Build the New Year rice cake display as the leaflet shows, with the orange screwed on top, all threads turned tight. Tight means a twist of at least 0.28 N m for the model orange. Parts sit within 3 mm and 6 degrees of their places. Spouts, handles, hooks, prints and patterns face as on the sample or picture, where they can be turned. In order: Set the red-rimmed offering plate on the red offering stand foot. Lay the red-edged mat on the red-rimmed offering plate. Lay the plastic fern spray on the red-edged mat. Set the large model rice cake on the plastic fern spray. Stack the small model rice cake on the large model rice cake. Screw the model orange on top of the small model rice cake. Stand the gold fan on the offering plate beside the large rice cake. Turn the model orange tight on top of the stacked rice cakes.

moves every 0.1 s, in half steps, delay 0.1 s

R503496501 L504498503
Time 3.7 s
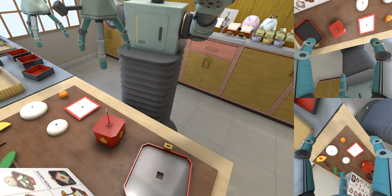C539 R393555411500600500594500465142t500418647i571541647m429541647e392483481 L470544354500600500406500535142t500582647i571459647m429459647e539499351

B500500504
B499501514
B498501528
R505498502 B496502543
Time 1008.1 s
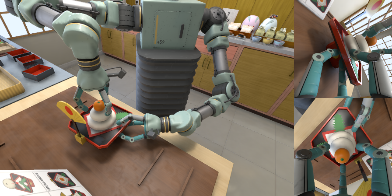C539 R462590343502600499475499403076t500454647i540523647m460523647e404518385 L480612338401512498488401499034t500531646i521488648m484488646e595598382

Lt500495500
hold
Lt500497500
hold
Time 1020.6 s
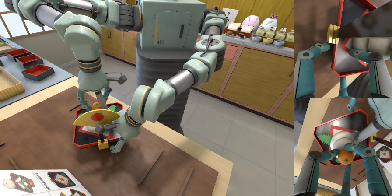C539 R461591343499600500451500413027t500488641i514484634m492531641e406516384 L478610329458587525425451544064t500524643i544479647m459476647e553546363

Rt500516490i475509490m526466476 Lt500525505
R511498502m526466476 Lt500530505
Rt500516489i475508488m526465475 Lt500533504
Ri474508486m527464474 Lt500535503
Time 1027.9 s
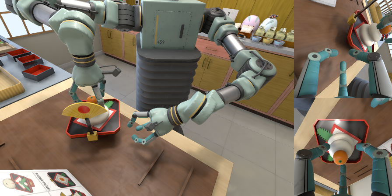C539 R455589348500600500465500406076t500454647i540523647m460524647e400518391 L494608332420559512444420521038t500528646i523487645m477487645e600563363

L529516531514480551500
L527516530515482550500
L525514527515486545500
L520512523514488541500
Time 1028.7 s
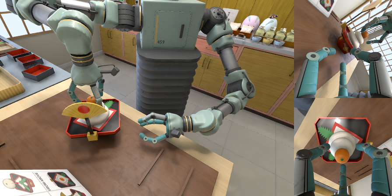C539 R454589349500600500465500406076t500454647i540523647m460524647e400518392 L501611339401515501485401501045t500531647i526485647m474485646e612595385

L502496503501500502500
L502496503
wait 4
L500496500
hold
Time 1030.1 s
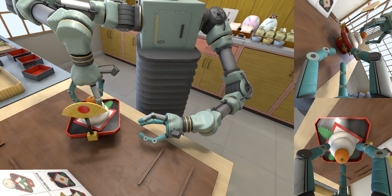C539 R454589349500600500465500406076t500454647i540523647m460524647e400518392 L500611339401513501487401500045t500531647i526485647m474485646e612597386

Rt500505500i496498500m504497500
Rt500506500i496498500m505498500
Rt500506500i496498500m505498500
Rt500506500i496498500m505497500
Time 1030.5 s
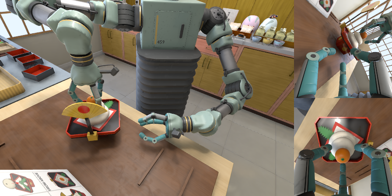C539 R454589349500600500465500406066t500460647i536521647m464521647e399519393 L500611339401513501487401500045t500531647i526485647m474485646e612597386

Rt500506500i496498500m505497500
Rt500506500i496497500m505497500
Rt500506500i496497500m505497500
Rt500506500i496497500m505497500
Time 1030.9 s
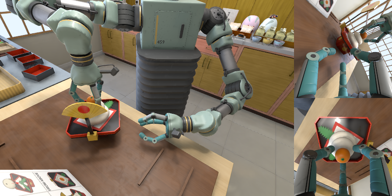C539 R454589349500600500465500406052t500468647i531518647m470517647e399519393 L501611339401513501487401500045t500531647i526485647m474485646e612597386

Rt500506500i495498500m505497500
Rt500506500i495498500m505497500
Rt500501500i495498500m505497500
Rt500500499i496497500m501499499
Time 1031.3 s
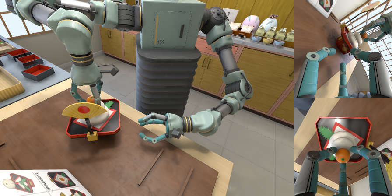C539 R454589349500600500465500406041t500474647i526515647m475515647e399519393 L501611339401513501487401500045t500531647i526485647m474485646e612597386

Ri496497500
Ri496497500
Rt500502499i499499499m502499499
Rt500516494i483491492m519489492
Rt500526488i472484482m531482482
R502496503t500526487i470483480m532482480
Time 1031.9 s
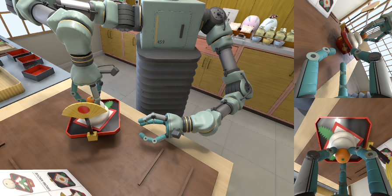C539 R454589349500600500465500406035t500475646i521512646m477514646e399519392 L500611339401513501487401500045t500531647i526485647m474485646e612597386

Rt500526487i470483480m532481480
Rt500528485i467481477m535479476
Rt500530483i465480474m537478473
Ri465479473m537477472
R502492503t500531482i464479472m538477471
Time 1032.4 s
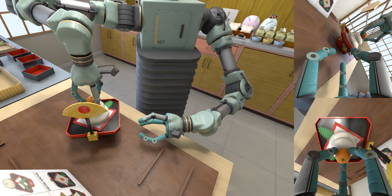C539 R454589349500600500465500406033t500476646i520512646m478514646e399519392 L500611339401513501487401500045t500531647i526485647m474485646e612597386

hold
Rt500532481i463479471m539476470
Rt500533480i462478469m540475468
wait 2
R506492501500504500500
R507492500500510500500
R512492497500518500500
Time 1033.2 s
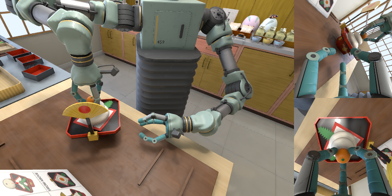C539 R454589349500600500464500407033t500476646i520512646m478514646e399519392 L500611339401513501487401500045t500531647i526485647m474485646e612597386

R516492495498524501500
R518492495498526501500
R518492495500528500500
R518492495500528500500
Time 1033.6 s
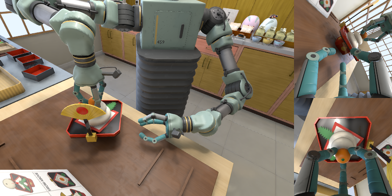C539 R456589348499600500453500412033t500476646i520512646m478514646e401517391 L500611339401513501487401500045t500531647i526485647m474485646e612597386

R518492495499528498500
R518492495499528498500
R518492495500528500500
R517492494500530500500
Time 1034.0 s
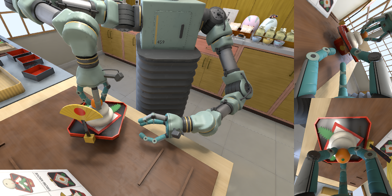C539 R459589347500600500440500420033t500476646i520512646m478514646e403516388 L500611339401513501487401500045t500531647i526485647m474485646e612597386

R518492495500530500500
R518492495498528501500
R517492496498528501500
R517492494498528501500
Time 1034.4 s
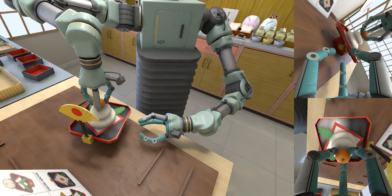C539 R461589346499600500427500431033t500476646i520512646m478514646e405514386 L500611339401513501487401500045t500531647i526485647m474485646e612597386

R517492494499528498500i461479469m539474468
R517492494499528498500
R517492496500528500500
R515492497500524500500
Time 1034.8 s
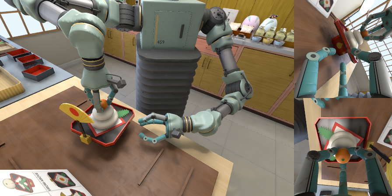C539 R463589345500600500418500443033t500476646i520512646m478514646e408512384 L500611339401513501487401500045t500531647i526485647m474485646e612597386

R513492499500520500500
hold
hold
hold
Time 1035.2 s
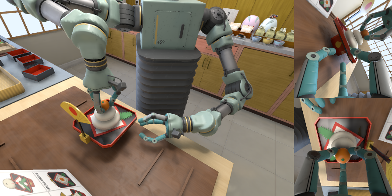C539 R465589344500600500412500452033t500476646i520512646m478514646e409511382 L500611339401513501487401500045t500531647i526485647m474485646e612597386

hold
R502496503
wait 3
Rt500521490i474486484m526482484
R502494503t500504499i495497499m505497499
R502492503t500499500i501500500m499500500
Rt500498500i502501500m498501500
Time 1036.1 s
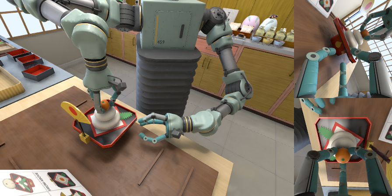C539 R465589344500600500412500453035t500475646i521512646m476514647e410511382 L501611339401513501487401500045t500531647i526485647m474485646e612597386

Rt500497499i502501499m498501499
Rt500494500i505503500m496502500
Rt500490500i510506500m492504500
Ri508505500m494503500
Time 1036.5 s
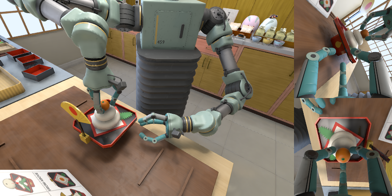C539 R465589344500600500412500453044t500470646i525515646m473516646e410511383 L501611339401513501487401500045t500531647i526485647m474485646e612597386

Ri505503500
hold
hold
R500496504
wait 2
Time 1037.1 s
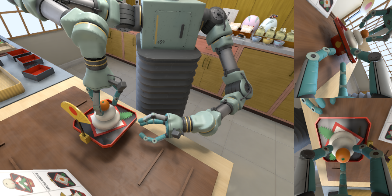C539 R465589344500600500412500453058t500463646i531519646m468519646e409511383 L500611339401513501487401500045t500531647i526485647m474485646e612597386

R499496503
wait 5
R502498503
hold
L494498499500502500500
L483496496
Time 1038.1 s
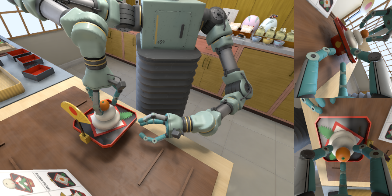C539 R465589344500600500412500453058t500463646i531519646m468519646e409511383 L501611339401513501487401500045t500531647i526485647m474485646e612597386

L472496494
L469496496498502501500
L468498499
L472498501
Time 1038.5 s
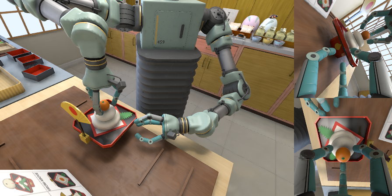C539 R465589344500600500412500453058t500463646i531519646m468519646e409511383 L496611338401512502488401500045t500531647i526485647m474485646e608597384

L473496503
L475496502
L473496503
L473496503
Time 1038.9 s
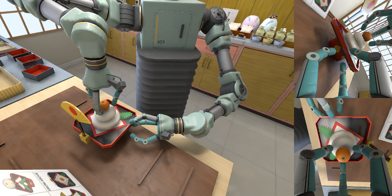C539 R465589344500600500412500453058t500463646i531519646m468519646e409511383 L492611338401512502488401501045t500531647i526485647m474485646e604597383

L474498505
L474498505
L474498505
L476498503
